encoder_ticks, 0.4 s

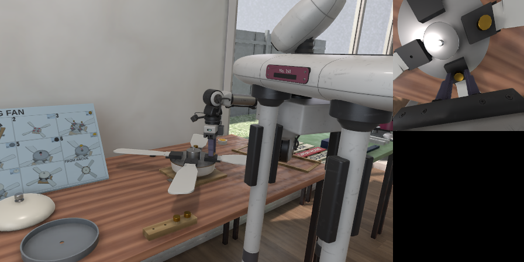R joints 48 101 -69 140 -66 97 -135, 496 114 107, -2 -3 -100, 77 -63 1, 28. Torso joints 504. Base. Camera -510 637 490, 88 -39 -25, -40 -92 4
2592,3194,1268,3640,1302,3148,509,28,504,0,0,2048

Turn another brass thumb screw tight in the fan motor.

2615,3239,1254,3638,1324,3098,772,11,504,0,0,2048
